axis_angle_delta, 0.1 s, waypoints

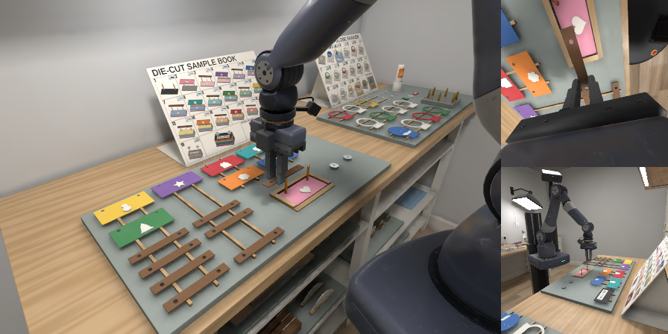R 421 156 95, 0 0 -100, -93 -36 0, 17. Base. Camera -64 402 428, 81 -31 -50, -37 -93 -2

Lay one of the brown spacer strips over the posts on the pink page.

position: 2.1 -3.5 -0.4; rotation: -0.04 -0.01 -1.00 0.5; gripper: 1.3
base: 0.0 0.0 0.0
